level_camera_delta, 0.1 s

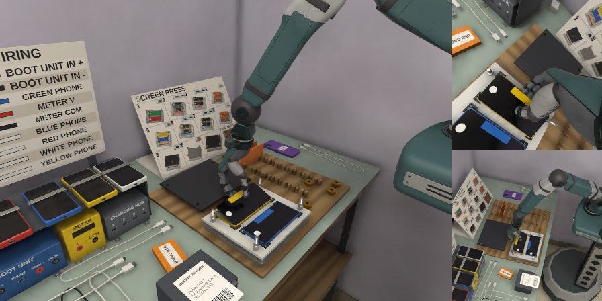R 41 480 672, 35 86 -38, -64 52 57, 28, tips 15 25 124, 24 68 125, 7 68 125. Base. Camera 563, 0 46 89, 100 -1 0

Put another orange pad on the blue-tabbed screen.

R494503506501503504501t500499500i500500500m500501500
